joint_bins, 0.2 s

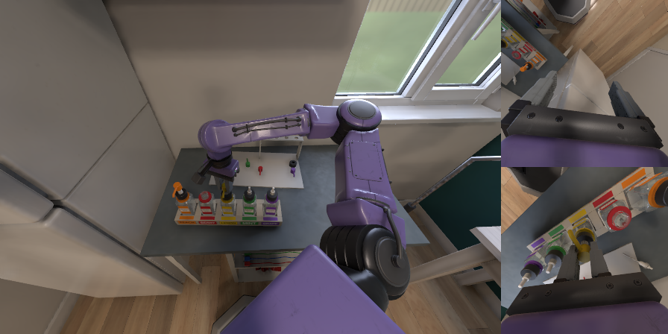R joints 119 54 67 117 -44 -101 150, 440 -194 194, 0 0 -100, 86 50 0, 23. L joints 170 39 50 86 27 -152 100, 380 250 533, 0 0 -100, 0 100 0, 94. Torso joints 715. Base. Head -38 46. Camera 114 -49 652, 55 -43 -72, -61 -79 0

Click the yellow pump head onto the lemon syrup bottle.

130 128 128 129 129 127 129 0 129 129 128 129 128 128 128 255 128 128 128 128 128 128
